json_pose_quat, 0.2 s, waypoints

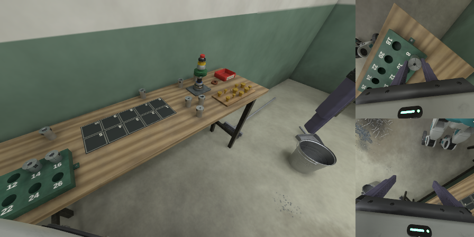R 399 -299 326, 0 0 -100, 0 100 0, 128. L 120 752 90, 0 0 -100, 0 100 0, 43. Base. Camera 150 18 537, 70 15 -70, 21 -98 0
{"right": {"position": [0.399, -0.299, 0.326], "rotation": [0.000, 0.000, 1.000, 0.000], "gripper": 0.128}, "left": {"position": [0.120, 0.752, 0.090], "rotation": [0.001, 0.001, -1.000, 0.002], "gripper": 0.043}, "base": [0.000, 0.000, 0.000]}

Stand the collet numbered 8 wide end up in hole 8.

{"left": {"position": [0.121, 0.751, 0.080], "gripper": 0.033}}
